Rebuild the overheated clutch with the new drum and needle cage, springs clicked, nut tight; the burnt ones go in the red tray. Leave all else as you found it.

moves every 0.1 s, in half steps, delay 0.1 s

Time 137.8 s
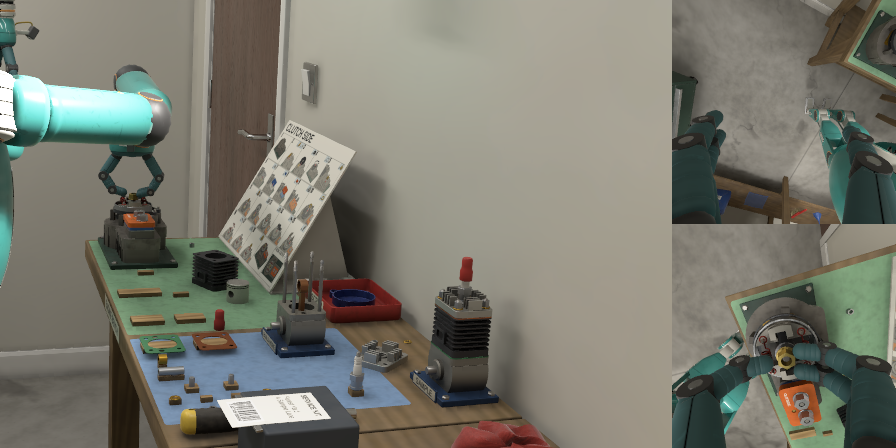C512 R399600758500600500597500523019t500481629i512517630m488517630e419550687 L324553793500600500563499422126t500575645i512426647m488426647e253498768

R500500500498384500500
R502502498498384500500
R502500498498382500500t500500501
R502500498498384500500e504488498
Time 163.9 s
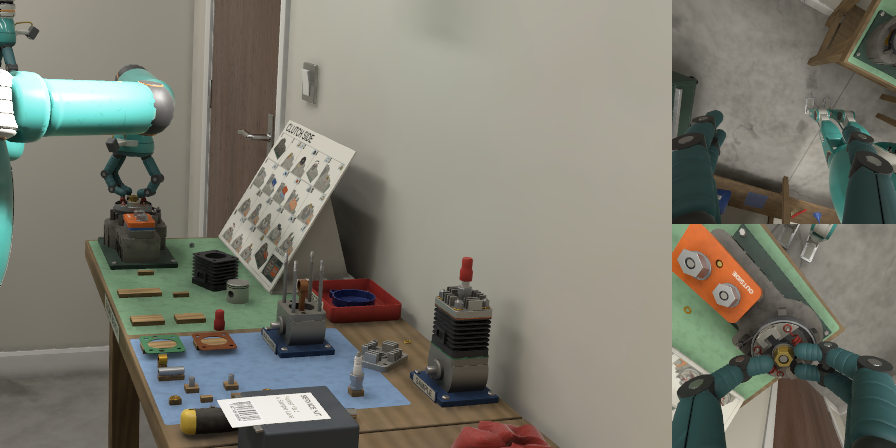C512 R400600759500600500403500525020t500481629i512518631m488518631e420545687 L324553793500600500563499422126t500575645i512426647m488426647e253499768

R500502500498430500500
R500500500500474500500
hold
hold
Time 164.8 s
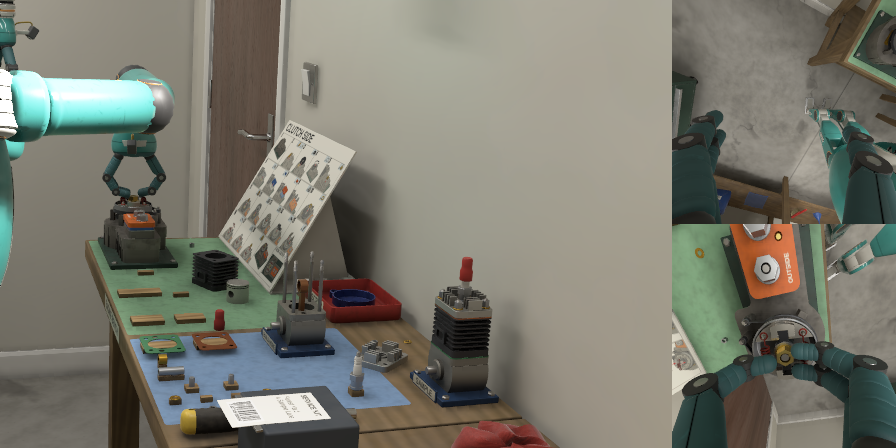C512 R400600759500600500402500482012t500485629i512514631m488514631e420544687 L324553793500600500563499422126t500575645i512426647m488426647e253498768

Rt500503500i500500499m500495500
Rt500503500i500501500m500495500
Rt500498500m500495500
R500500500500502500500m500494500
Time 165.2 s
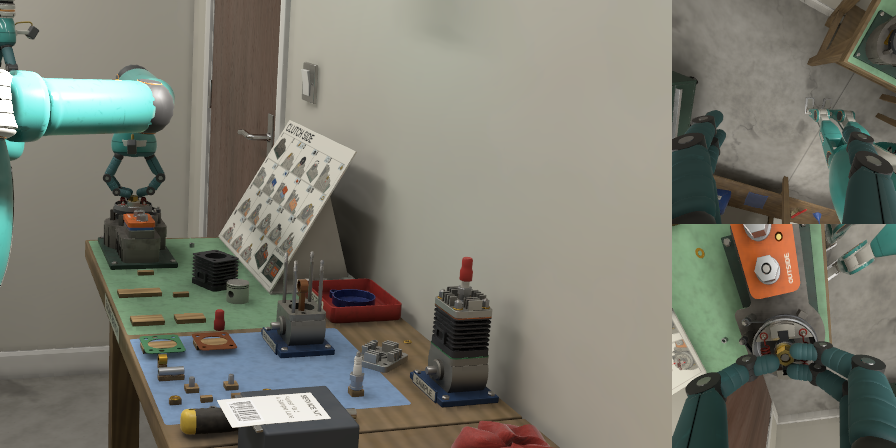C512 R400600759500600500402500482008t500487630i512514631m488510631e420544687 L324553793500600500563499422126t500575645i512426647m488426647e253498768

R500500500500512500500t500503498i500497499m500497498
R502500500500526500500t500511495i500492496m500493495
R504500500500540500500t500517490i500487493m500489491
R502502498500548500500t500516489i500486492m500488491
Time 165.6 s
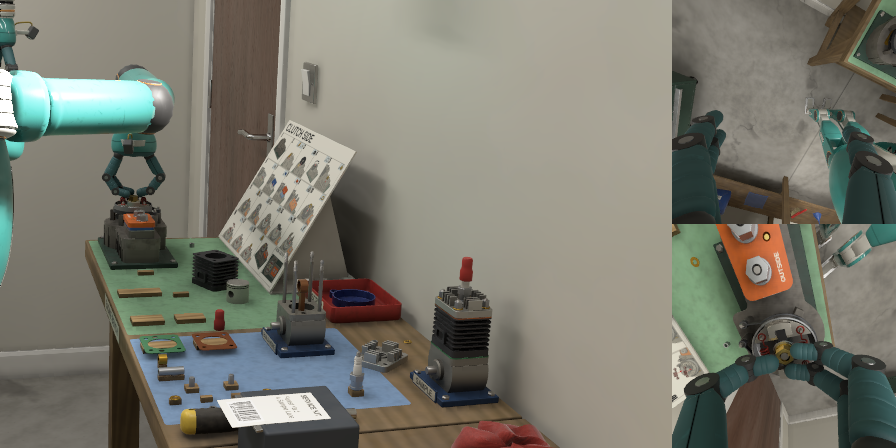C512 R400600759500600500400500495008t500487629i512514631m488508631e420545687 L324553793500600500563499422126t500575645i512426647m488426647e253498768

R500502498500552500500t500517488i500484490m500486490
R500502498500554500500
R500502496502554500500e504498496
R500502496502554500500
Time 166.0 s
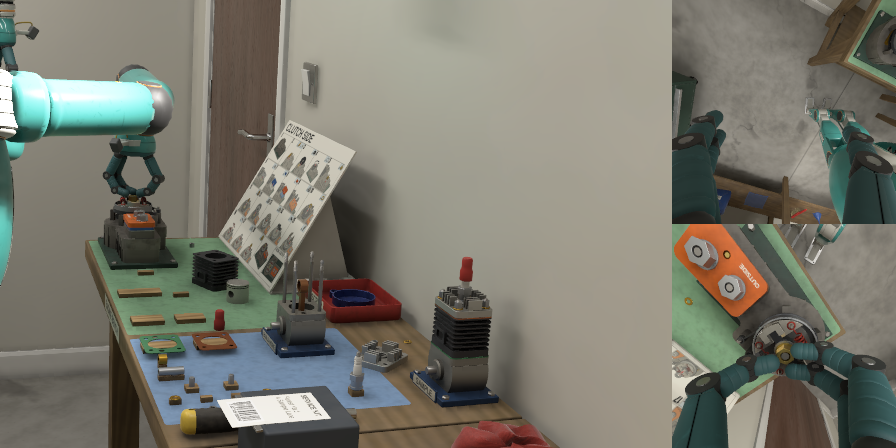C512 R400600759500600500406500533008t500487630i512514631m488508631e419545687 L324553793500600499563499422126t500575645i512426647m488426647e253498768

R500502496500554500500
R498502498500554502500
R496502500502554500500t500517488i500480489m500496499
R496502502502552500500
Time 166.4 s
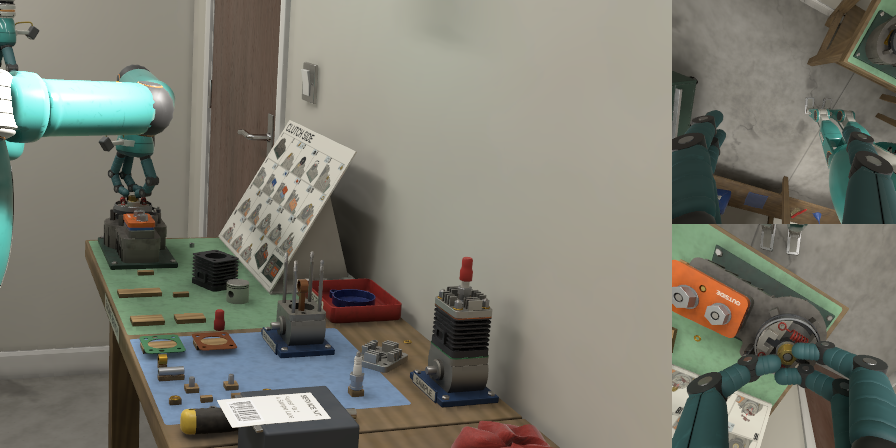C512 R401600758500600499426500567002t500488629i512516631m488498624e420545687 L324553793500600500563499422126t500575645i512426647m488426647e253498768

R498502502502544500500
R500502504500534500500t500518487i500480489m500495497
R500500504500520500500
hold
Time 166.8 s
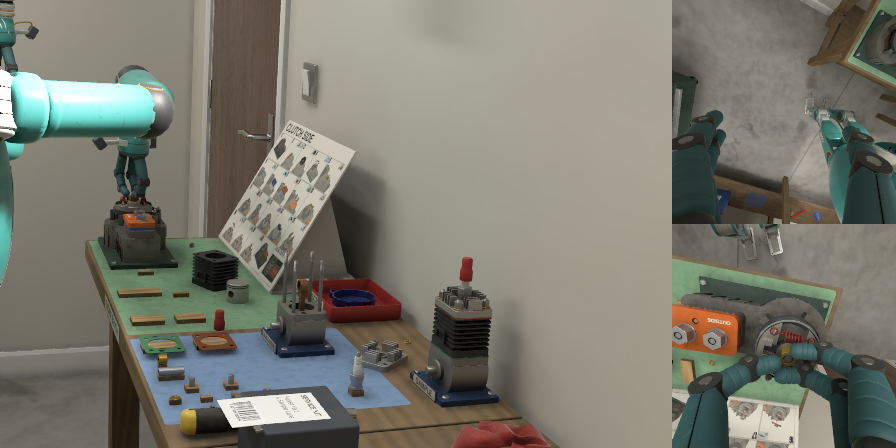C512 R400600758500600499448501586000t500489630i512514631m488498625e420546686 L324553793500600500563499422126t500575645i512426647m488426647e253498768

hold
R500500506t500514491i500485493m500496498
R498498504t500505497i500495498m500499499
Rt500499500i500501500m500501500
Rt500498500i500503500m500502500
Rt500497500i500505500m500503500
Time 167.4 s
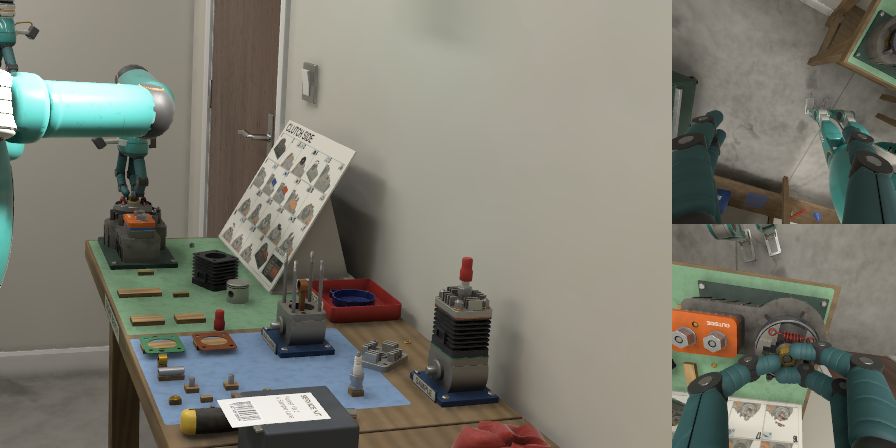C512 R400600758500600499450501587001t500488630i512513631m488498626e420546686 L324553793500600500563499422126t500575645i512426647m488426647e253498768

Rt500494500i500507500m500511502
Rt500493499i500506499m500517503
Rt500495499i500502499m500515503
Rm500510502
